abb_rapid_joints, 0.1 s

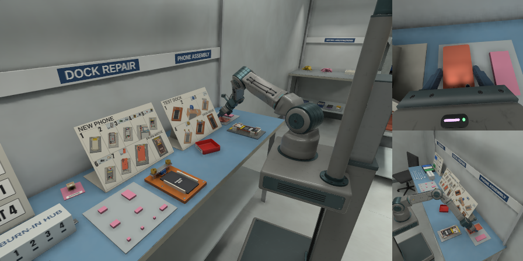R joints 26 69 -38 73 -81 -48 -101, 635 -472 28, 64 -8 -76, -13 -99 0, 75. Torso joints 532. Camera 47 947 614, 44 -80 -42, -88 -48 -1
MoveAbsJ [25.7,69.3,-37.9,73.0,-81.3,-47.8,-100.7], vmax, fine, tool0;
g_MoveTo 74.8;
Set_torso [532.3];

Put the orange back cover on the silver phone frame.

MoveAbsJ [25.4,68.6,-38.3,73.3,-81.9,-48.1,-100.1], vmax, fine, tool0;
g_MoveTo 64.8;
